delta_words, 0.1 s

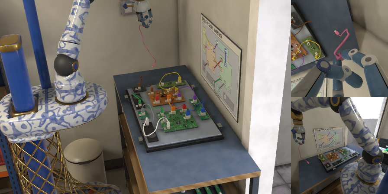R -54 731 2107, 5 99 11, 63 -11 77, 21, tips 0 28 102, 8 8 147, -15 3 146. Base. Camera 1053, -3 49 87, 100 6 0

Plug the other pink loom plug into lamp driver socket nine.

R down 1 near 4 tipnear 2 cw 15 tipleft 3 close 15t500500500i486497493m513499495 B500500500
